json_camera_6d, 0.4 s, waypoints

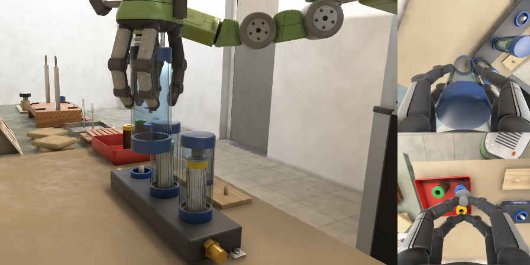R -154 -89 1008, -3 98 21, 53 19 -83, 12, tips 18 -14 146, 18 14 147, -18 6 144, -18 -6 144. L -65 -48 483, -3 98 21, 37 -19 91, 36, tips 18 26 145, 18 -26 145, -18 -26 146, -18 27 145. Base. Camera 300, 3 -98 -21
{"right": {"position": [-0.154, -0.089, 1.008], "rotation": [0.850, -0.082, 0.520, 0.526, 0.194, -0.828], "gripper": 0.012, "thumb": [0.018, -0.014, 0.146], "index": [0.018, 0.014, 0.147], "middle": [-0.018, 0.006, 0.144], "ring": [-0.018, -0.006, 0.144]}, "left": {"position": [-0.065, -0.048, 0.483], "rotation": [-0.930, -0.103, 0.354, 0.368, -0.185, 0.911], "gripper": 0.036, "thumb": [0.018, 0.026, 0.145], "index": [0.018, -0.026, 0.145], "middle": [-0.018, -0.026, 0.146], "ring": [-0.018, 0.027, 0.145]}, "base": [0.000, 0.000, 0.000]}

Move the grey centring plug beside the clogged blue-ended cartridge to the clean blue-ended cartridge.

{"right": {"position": [-0.071, -0.068, 0.891], "rotation": [0.850, -0.086, 0.521, 0.527, 0.194, -0.828], "gripper": 0.000, "thumb": [0.019, -0.002, 0.142], "index": [0.018, -0.003, 0.140], "middle": [-0.018, -0.002, 0.140], "ring": [-0.018, 0.003, 0.140]}, "left": {"position": [-0.065, -0.049, 0.483], "rotation": [-0.930, -0.104, 0.354, 0.368, -0.184, 0.912], "gripper": 0.021, "thumb": [0.017, -0.012, 0.126], "index": [0.022, 0.028, 0.106], "middle": [-0.014, 0.028, 0.110], "ring": [-0.014, -0.027, 0.107]}, "base": [0.000, 0.000, 0.000]}
